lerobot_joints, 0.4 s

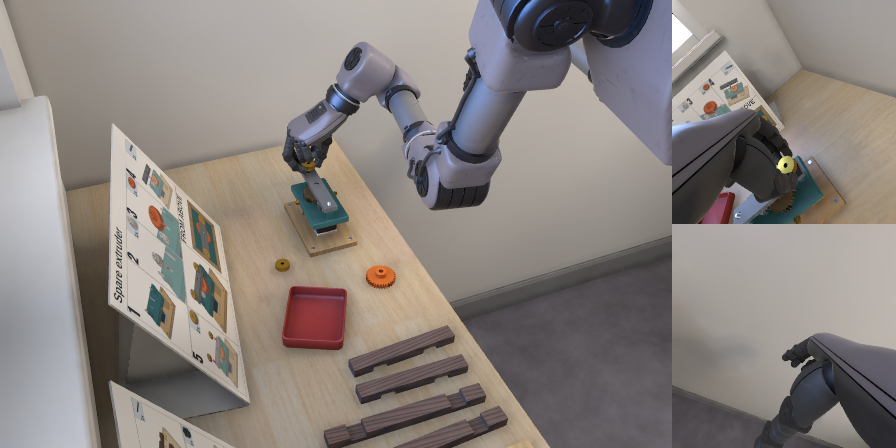R joints 30 -15 62 161 56 -171, 635 -9 972, 0 0 -100, 100 0 0, 96, tips 15 -12 123, 26 105 124, 5 106 125, -16 106 122, -40 102 103. L joints 16 2 76 -36 -94 91, 482 398 967, 0 2 -100, 7 -100 -2, 18, tips 15 -29 124, 22 -63 125, 5 -62 125, -12 -42 56, -28 -40 51. Torso joints 719. Base. Camera -570 559 1720, 75 -15 -65, -20 -98 0
{"right_j1.pos": 30.0, "right_j2.pos": -15.4, "right_j3.pos": 61.6, "right_j4.pos": 161.4, "right_j5.pos": 55.7, "right_j6.pos": -171.2, "right_grip.pos": 100, "right_thumb_x.pos": 15.0, "right_thumb_y.pos": -12.1, "right_thumb_z.pos": 123.1, "right_index_x.pos": 25.9, "right_index_y.pos": 105.4, "right_index_z.pos": 124.4, "right_middle_x.pos": 5.0, "right_middle_y.pos": 106.3, "right_middle_z.pos": 125.3, "right_ring_x.pos": -16.1, "right_ring_y.pos": 106.2, "right_ring_z.pos": 121.7, "right_little_x.pos": -39.7, "right_little_y.pos": 102.0, "right_little_z.pos": 103.2, "left_j1.pos": 16.5, "left_j2.pos": 2.3, "left_j3.pos": 75.7, "left_j4.pos": -35.7, "left_j5.pos": -93.9, "left_j6.pos": 91.4, "left_grip.pos": 19, "left_thumb_x.pos": 14.9, "left_thumb_y.pos": -29.4, "left_thumb_z.pos": 123.9, "left_index_x.pos": 21.9, "left_index_y.pos": -63.0, "left_index_z.pos": 124.9, "left_middle_x.pos": 5.0, "left_middle_y.pos": -62.1, "left_middle_z.pos": 124.6, "left_ring_x.pos": -11.7, "left_ring_y.pos": -42.2, "left_ring_z.pos": 56.4, "left_little_x.pos": -27.7, "left_little_y.pos": -39.9, "left_little_z.pos": 50.6, "t1.pos": 719.4, "forward.pos": 0.0, "left.pos": 0.0, "turn_left.pos": 0.0}

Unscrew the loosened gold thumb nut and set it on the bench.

{"right_j1.pos": 30.0, "right_j2.pos": -15.4, "right_j3.pos": 61.5, "right_j4.pos": 161.4, "right_j5.pos": 55.7, "right_j6.pos": -171.2, "right_grip.pos": 100, "right_thumb_x.pos": 15.0, "right_thumb_y.pos": -12.0, "right_thumb_z.pos": 123.1, "right_index_x.pos": 25.9, "right_index_y.pos": 105.4, "right_index_z.pos": 124.4, "right_middle_x.pos": 5.0, "right_middle_y.pos": 106.3, "right_middle_z.pos": 125.3, "right_ring_x.pos": -16.1, "right_ring_y.pos": 106.2, "right_ring_z.pos": 121.8, "right_little_x.pos": -39.7, "right_little_y.pos": 102.0, "right_little_z.pos": 103.2, "left_j1.pos": 15.5, "left_j2.pos": 5.3, "left_j3.pos": 78.9, "left_j4.pos": -32.4, "left_j5.pos": -89.5, "left_j6.pos": 82.2, "left_grip.pos": 3, "left_thumb_x.pos": 16.8, "left_thumb_y.pos": -48.3, "left_thumb_z.pos": 117.4, "left_index_x.pos": 21.0, "left_index_y.pos": -52.0, "left_index_z.pos": 121.5, "left_middle_x.pos": 5.0, "left_middle_y.pos": -53.4, "left_middle_z.pos": 120.9, "left_ring_x.pos": -11.6, "left_ring_y.pos": -42.3, "left_ring_z.pos": 56.3, "left_little_x.pos": -27.4, "left_little_y.pos": -39.5, "left_little_z.pos": 51.3, "t1.pos": 719.4, "forward.pos": 0.1, "left.pos": 0.0, "turn_left.pos": 0.0}
